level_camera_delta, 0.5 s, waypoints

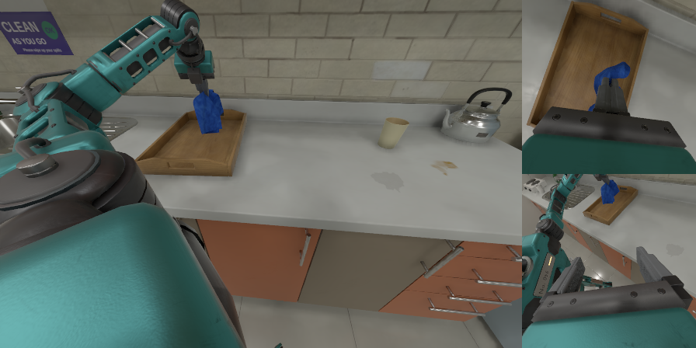R 277 1 63, -59 49 64, 75 4 66, 94. L -185 149 632, -6 81 58, 100 1 9, 4. Camera 1230, 0 61 79, 100 0 0

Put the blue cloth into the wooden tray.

R500500500 L460599516500492500499
